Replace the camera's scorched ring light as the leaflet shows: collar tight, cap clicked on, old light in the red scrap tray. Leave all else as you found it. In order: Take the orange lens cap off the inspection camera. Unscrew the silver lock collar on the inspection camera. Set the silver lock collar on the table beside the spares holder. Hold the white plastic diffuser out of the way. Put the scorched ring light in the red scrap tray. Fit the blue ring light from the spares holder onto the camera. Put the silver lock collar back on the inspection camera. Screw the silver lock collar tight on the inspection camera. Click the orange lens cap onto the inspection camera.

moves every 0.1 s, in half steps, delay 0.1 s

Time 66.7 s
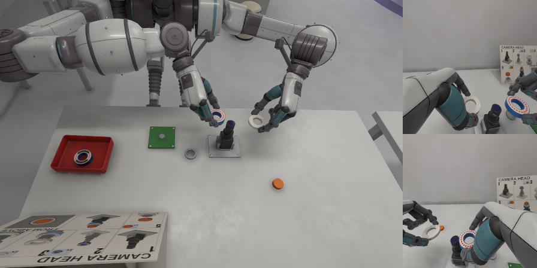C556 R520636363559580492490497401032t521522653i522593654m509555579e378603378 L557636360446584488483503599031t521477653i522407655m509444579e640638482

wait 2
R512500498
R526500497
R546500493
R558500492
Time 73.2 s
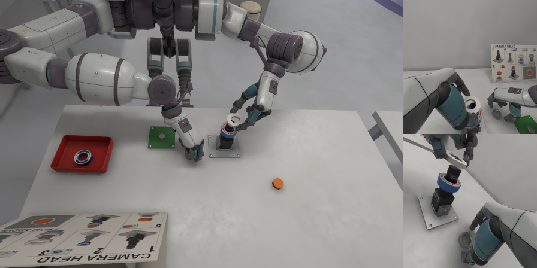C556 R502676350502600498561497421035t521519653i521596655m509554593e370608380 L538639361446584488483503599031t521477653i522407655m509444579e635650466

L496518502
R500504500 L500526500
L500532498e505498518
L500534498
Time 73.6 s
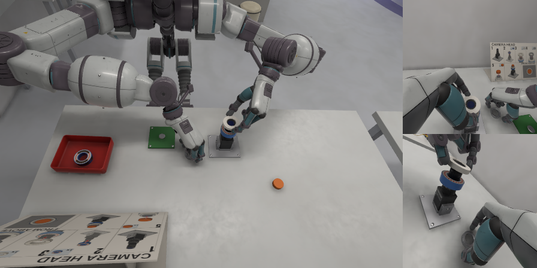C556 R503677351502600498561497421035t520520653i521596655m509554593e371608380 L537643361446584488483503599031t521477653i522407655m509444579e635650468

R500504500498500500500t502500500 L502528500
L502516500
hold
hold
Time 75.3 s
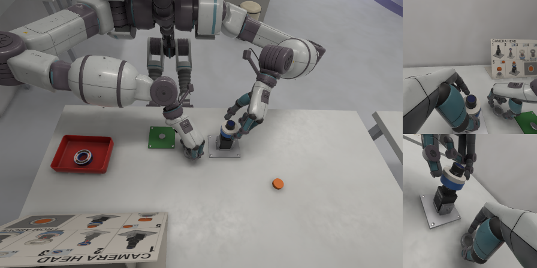C556 R503677351502600498561497421025t521524654i523584655m509554592e371608380 L537648361446584488483503599042t521485653i521399655m509446591e636650471

Ri501490498m500499496
R498498498t501513498i501489498m500500496 L504496500m500500501
R498490498m500500496 L510488500
R500470498500498500500i502489497m500500496 L524476501
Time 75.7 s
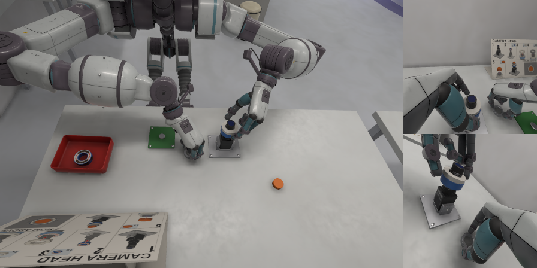C556 R503677351502600497561497421023t521526653i523583655m509554588e371608380 L538647361446584488483503599042t521485653i521399655m509446592e636650471

R502446500500496500500i502488497m500500496e496466508 L538462503e504486510
R506424502500488500500e496454510 L554460490500492500500e509472518
R510410504500480500500m500500496e494454512 L569474466500482500500e506476510
R514402502500474500500e496456512 L578490446500476500500e502488502
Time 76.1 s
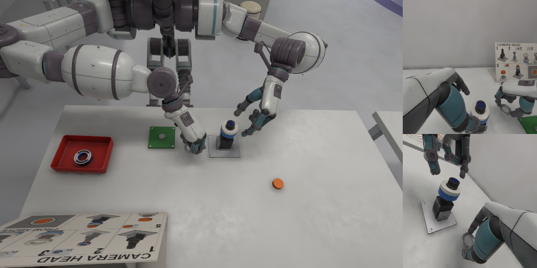C556 R504662351502600497567497426023t521526653i523583655m509554583e370600382 L549640358447584485477503597042t521485653i521399655m509446593e637645474

R518402503500470500500m500501497e500460510 L578512438502472500500e498504494
R528408501502468500500e510466504 L578526438500470500500
R542416501502466500500 L576540444500468500500
R560434502500466500500 L571556452500468498500
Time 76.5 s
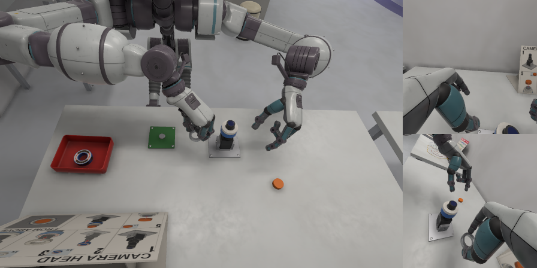C556 R509643352502600498582497443023t521526653i523583655m509555580e372593383 L565644346450583476458502591042t521485653i521399655m509446593e637646474

R578452500500466500500 L569566458498468498500
R584474497502470498500m500501499 L567570460498470498500
R578488496502474498500e573510476 L567572462500470500500
R560498498500480498500 L561568466500472500500
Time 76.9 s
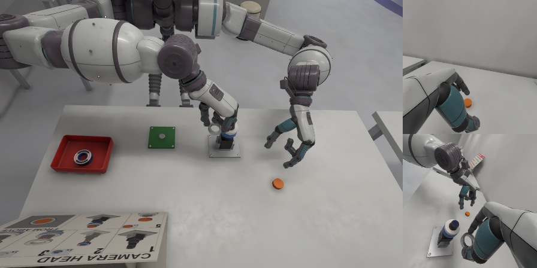C556 R525636352503600499593497462024t521526653i523583655m509556579e387594378 L579657337457584466440502580042t521485653i521399655m509446593e637648476

R540498499498488498500 L553560472498476498500
R522500499500494500500 L539546479498480498500
R510500500500498500500 L526532485500486498500
L514520490500492498500
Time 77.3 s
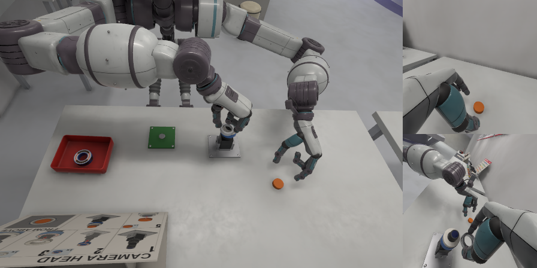C556 R531636351503600499595497468024t521526653i523583655m509556579e392594376 L588666332462583460430502572042t521485653i521399655m509446593e636651476

hold
hold
hold
hold
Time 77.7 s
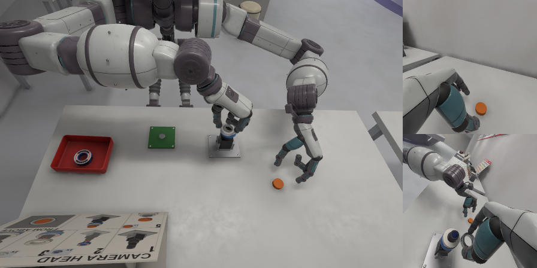C556 R531636351503600499595497468024t521526653i523583655m509556579e393595376 L589668332463584459429503570042t521485653i521399655m509446593e636653475

hold
R504500508
R507500518
R515500534
R521502545
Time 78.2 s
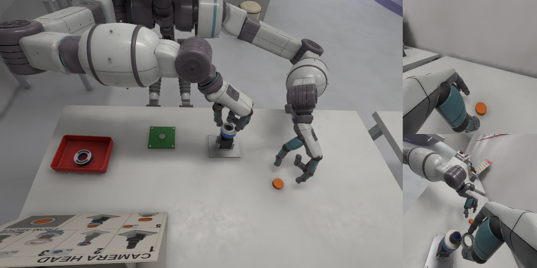C556 R533636355503600499595497468024t521526653i523583655m509556579e393594376 L589668331463584459429503570042t521485653i521399655m509446593e636653475

R519508539
R511512524
R504514510
R500514502e500500500
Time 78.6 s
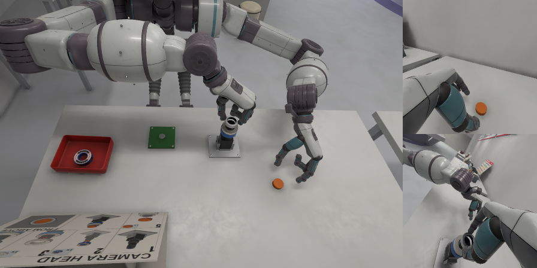C556 R536638361503600499595497468024t521526653i523583655m509556579e395593376 L589668332463584459429503570042t521485653i521399655m509446593e636653475

R500516500
R500518500
R500520500
R500516500500502500500
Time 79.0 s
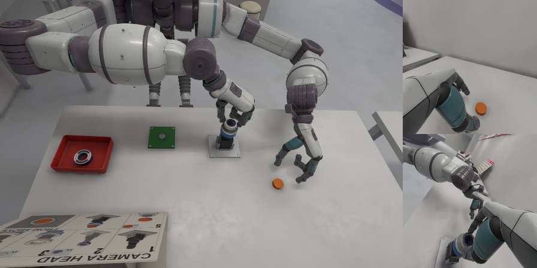C556 R536642361503600499595497468024t521526653i523583655m509556579e395595376 L589668332463584459429503570042t521485653i521399655m509446593e636653475

R500510500500518500500
R500504498500536500500
R500504498500556500500t502513498i501489497
R498504498500570500500
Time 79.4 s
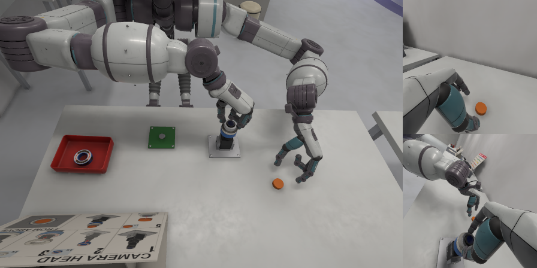C556 R536643361503600499585497447024t521526653i523583655m509556579e396589377 L589668332463584459429503570042t521485653i521399655m509446593e636653475

R498504496498576500500e541432517
R498504496498574502500
R498502498498566502500
R498504498498552502500
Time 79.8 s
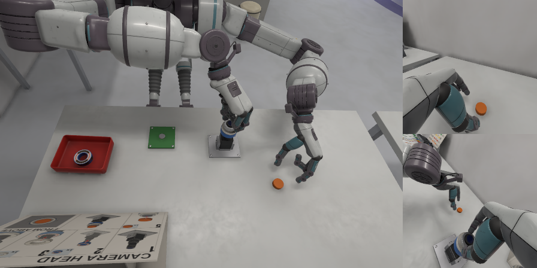C556 R535643360502600497548497413023t522526653i523583655m509556579e405578380 L589668332463584459429503570042t521485653i521399655m509446593e636652475

R498504498498530500500
hold
R498502498500502502500
hold
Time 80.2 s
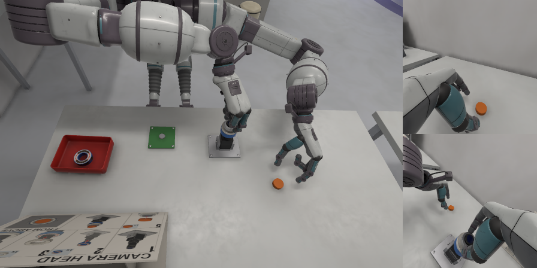C556 R535643360502600497536496407023t522526653i523583655m509556579e409576381 L589668332463584459429503570042t521485653i521399655m509446593e636652475

hold
Rt500509498i501491498
Rt500503500i500497500 L500500500
Rt500499500i500501500
hold
Rt500499500i500501500
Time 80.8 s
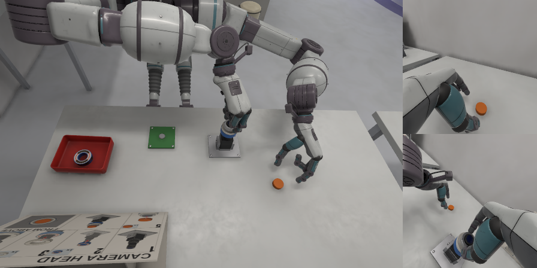C556 R535643360501600497536497407026t522524654i523585655m509556579e409576381 L589668332463584459429503570042t521485653i521399655m509446593e636652475

Ri500501500
Rt500497500i500503500
Rt500494500i499508500m500499504
Rt500493500i499509500m500498508
Rt499497500m500498509
